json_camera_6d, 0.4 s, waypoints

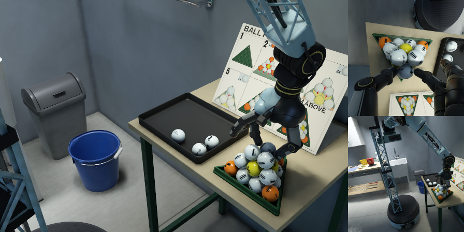R 250 78 984, -7 77 64, -68 -50 53, 41, tips 0 -33 176, 30 94 176, 0 31 178, -30 95 176. Camera 736, -3 -83 -56
{"arm": {"position": [0.250, 0.078, 0.984], "rotation": [-0.726, 0.400, -0.560, -0.684, -0.503, 0.528], "gripper": 0.041, "thumb": [0.000, -0.033, 0.176], "index": [0.030, 0.094, 0.176], "middle": [0.000, 0.031, 0.178], "ring": [-0.030, 0.095, 0.176]}}

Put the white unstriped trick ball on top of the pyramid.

{"arm": {"position": [0.250, 0.077, 0.984], "rotation": [-0.726, 0.400, -0.560, -0.684, -0.503, 0.528], "gripper": 0.046, "thumb": [0.000, -0.036, 0.176], "index": [0.030, 0.104, 0.171], "middle": [0.000, 0.034, 0.178], "ring": [-0.030, 0.104, 0.171]}}
